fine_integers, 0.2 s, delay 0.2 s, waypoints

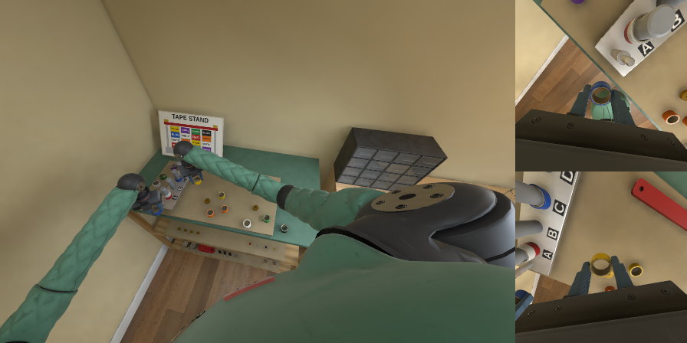R 764 -35 937, -1 0 -100, 0 -100 0, 37. L 702 187 913, 0 0 -100, -14 -99 0, 37. Base. Camera 131 -36 1659, 56 -32 -76, -50 -87 1
76360,-3517,93723,31401,22,-83,3714,70230,18744,91312,31319,-2219,-52,3677,0,0,0

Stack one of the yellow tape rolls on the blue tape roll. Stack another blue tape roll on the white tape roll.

87043,4177,96993,31374,13,11,2973,70207,18705,91332,31321,-2221,-65,2972,16,34,3
